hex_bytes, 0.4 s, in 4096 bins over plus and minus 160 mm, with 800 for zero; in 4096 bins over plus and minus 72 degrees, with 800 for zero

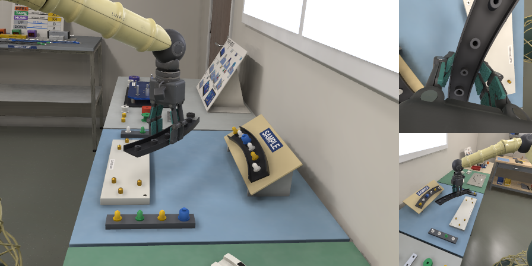R -67 394 1052, 0 100 -1, -87 1 49, 54. Camera 1391, 2 35 94, 100 -6 0

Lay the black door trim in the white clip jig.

88D97988F7FD7F94EC994
